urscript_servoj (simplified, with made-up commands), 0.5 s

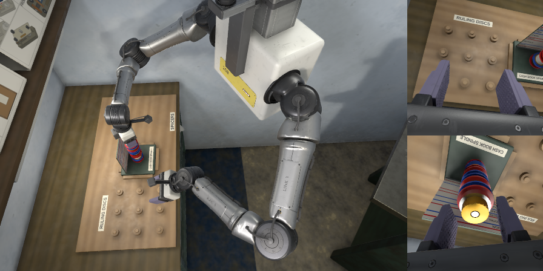R joints 52 35 -67 102 60 -95 60, 490 -159 1072, 0 0 -100, 2 100 0, 55. L joints 59 44 -93 118 12 -52 -111, 500 106 1087, 67 -37 -64, -49 -87 0, 66. Torso joints 563. Base. Camera 528 494 2068, -27 -43 -86, -85 53 -1
right: servoj([0.9011, 0.6093, -1.1626, 1.7842, 1.0477, -1.6667, 1.0522])
right: rq_move(105)
left: servoj([1.0366, 0.7753, -1.6213, 2.0648, 0.2134, -0.9064, -1.9420])
left: rq_move(77)
set_torso([0.563])
set_base([0.000, 0.000, 0.0000])

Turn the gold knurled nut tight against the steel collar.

right: servoj([0.9711, 0.6797, -1.1334, 1.9742, 1.1621, -1.7723, 1.1671])
left: servoj([1.0375, 0.7750, -1.6210, 2.0650, 0.2144, -0.9069, -1.9422])
set_base([0.000, 0.000, -0.0001])
